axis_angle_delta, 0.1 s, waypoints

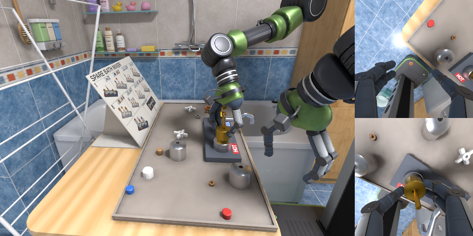R 489 88 104, 5 -7 -100, 62 -78 8, 36, tips 0 -26 145, 12 26 146, -12 27 146. L 380 295 143, 0 0 -100, 61 -79 0, 74, tips 0 46 145, 12 -45 146, -12 -45 147. Base. Camera 567 650 406, 11 -90 -43, -99 -11 -3

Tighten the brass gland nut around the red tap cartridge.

right position: 0.0 -0.1 0.1; rotation: -0.43 -0.35 -0.83 0.4; gripper: 4.0; thumb: 0.0 -0.3 0.0; index: 0.0 0.3 0.0; middle: 0.0 0.4 0.0
left position: 0.0 -0.1 0.0; rotation: 0.52 -0.78 -0.35 0.7; gripper: 7.4; thumb: 0.0 0.0 0.0; index: 0.0 0.0 0.0; middle: 0.0 -0.1 0.0
base: 0.0 0.0 0.0
